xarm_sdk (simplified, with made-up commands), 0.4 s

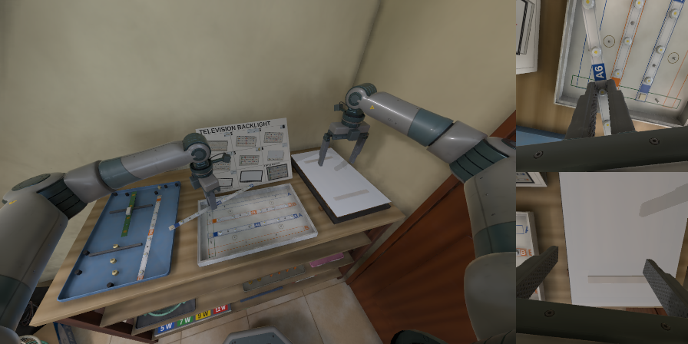R 660 -415 173, 0 0 -100, 0 -100 0, 128. L 580 107 77, -1 0 -100, -88 -48 1, 16. Base. Camera 140 -13 611, 75 -10 -66, -14 -99 0
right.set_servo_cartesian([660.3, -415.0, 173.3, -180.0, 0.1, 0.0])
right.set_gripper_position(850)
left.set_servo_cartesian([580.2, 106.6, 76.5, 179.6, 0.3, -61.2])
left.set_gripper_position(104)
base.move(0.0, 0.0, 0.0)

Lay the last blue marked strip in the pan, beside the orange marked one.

right.set_servo_cartesian([660.3, -415.4, 173.2, -179.9, 0.1, 0.0])
left.set_servo_cartesian([618.3, 3.2, 74.6, 179.8, -0.2, -78.9])
left.set_gripper_position(58)
base.move(0.0, 0.1, 0.0)
